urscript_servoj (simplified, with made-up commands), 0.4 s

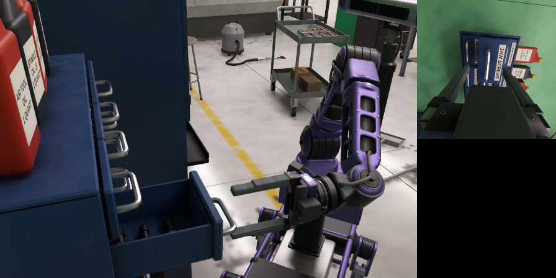R joints -30 25 -15 93 -99 62 32, 675 -13 21, 71 -71 1, -1 0 100, 80. Torso joints 60. Camera 1144 175 435, -78 -41 -48, -46 89 -1
servoj([-0.5184, 0.4381, -0.2652, 1.6235, -1.7340, 1.0788, 0.5587])
rq_move(0)
set_torso([0.060])

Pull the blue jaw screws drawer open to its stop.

servoj([-0.5978, 0.3797, -0.2355, 1.7072, -1.7090, 1.1820, 0.5636])
